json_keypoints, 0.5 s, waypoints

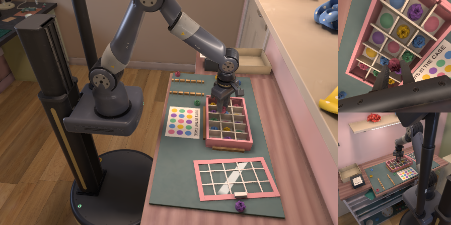R 533 -7 92, 6 7 -100, -67 -74 -9, 28. Base. Camera 391 -794 734, -8 75 -66, 99 10 0
{"arm": {"points": [525.4, -15.9, 211.8, 548.8, 10.2, 94.6, 516.7, -25.0, 90.1]}, "base": [0.0, 0.0, 0.000]}

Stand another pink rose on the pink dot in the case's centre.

{"arm": {"points": [547.4, -33.7, 184.4, 572.9, -7.6, 67.9, 541.0, -39.1, 62.6]}, "base": [-0.1, -0.2, 0.000]}
